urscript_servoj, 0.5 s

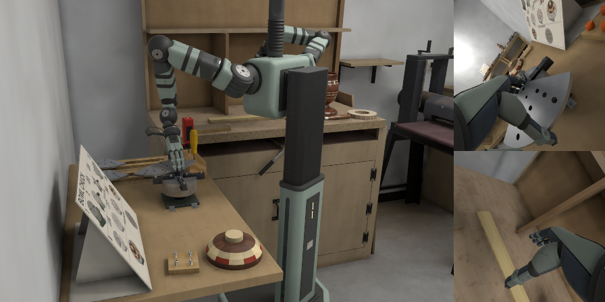R joints 170 69 37 131 77 1 -28, 416 -343 326, 0 -2 -100, 99 -17 1, 81, tips 13 -10 103, 18 89 104, 3 90 105, -11 90 102. L joints 128 40 0 129 62 -14 117, 191 429 104, -10 4 -99, 86 -50 -11, 81, tips 14 19 98, 19 -98 99, 3 -98 101, -11 -93 101. Torso joints 820. Base. Camera -915 1402 654, 62 -72 -32, -75 -66 1
servoj([2.9660, 1.2121, 0.6386, 2.2814, 1.3440, 0.0198, -0.4870]) # right
rq_move(0) # right
set_thumb([0.013, -0.010, 0.103]) # right
set_index([0.018, 0.089, 0.104]) # right
set_middle([0.003, 0.090, 0.105]) # right
set_ring([-0.011, 0.090, 0.102]) # right
servoj([2.2427, 0.7065, 0.0068, 2.2587, 1.0847, -0.2508, 2.0364]) # left
rq_move(0) # left
set_thumb([0.014, 0.019, 0.098]) # left
set_index([0.019, -0.098, 0.099]) # left
set_middle([0.003, -0.098, 0.101]) # left
set_ring([-0.011, -0.093, 0.101]) # left
set_torso([0.820])
set_base([0.000, 0.000, 0.0000])

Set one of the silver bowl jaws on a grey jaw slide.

servoj([2.9640, 1.2079, 0.6398, 2.2818, 1.3421, 0.0190, -0.4835]) # right
servoj([2.2297, 0.7090, 0.0057, 2.2482, 1.0782, -0.2439, 2.0324]) # left
set_thumb([0.011, 0.013, 0.100]) # left
set_index([0.018, -0.078, 0.105]) # left
set_middle([0.003, -0.089, 0.103]) # left
set_ring([-0.009, -0.086, 0.102]) # left
